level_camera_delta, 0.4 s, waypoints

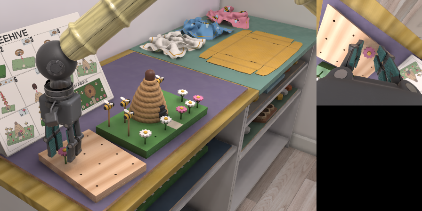R -202 576 794, 1 100 0, -94 1 34, 40. Camera 1414, 2 49 87, 100 -5 0

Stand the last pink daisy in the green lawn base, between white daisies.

R500500500500500500477
